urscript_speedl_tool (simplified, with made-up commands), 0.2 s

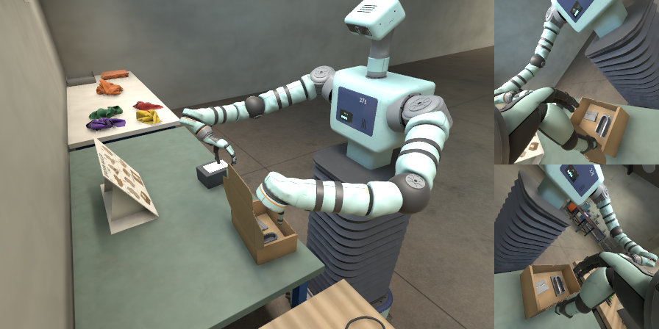R -101 530 950, 18 98 -11, 84 -21 -51, 60, tips 13 3 105, 18 75 106, 3 75 105. L 72 531 648, 3 99 16, -4 16 -99, 59, tips 12 -4 104, 17 -75 105, 3 -75 105. Base. Camera 1576, -2 50 87, 100 4 0

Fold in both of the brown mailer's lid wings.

right: speedl(in_tool([0.000, 0.000, 0.000, 0.00, 0.00, 0.00]), a=5)
right: rq_move(64)
right: set_thumb([0.000, 0.000, 0.000])
right: set_index([0.000, 0.000, 0.000])
right: set_middle([0.000, 0.000, 0.000])
left: speedl(in_tool([-0.135, -0.002, -0.006, 0.16, 0.07, 0.55]), a=5)
left: rq_move(69)
left: set_thumb([0.000, 0.000, 0.000])
left: set_index([0.000, 0.000, 0.000])
left: set_middle([0.000, 0.000, 0.000])
set_base([0.000, 0.000, 0.00])
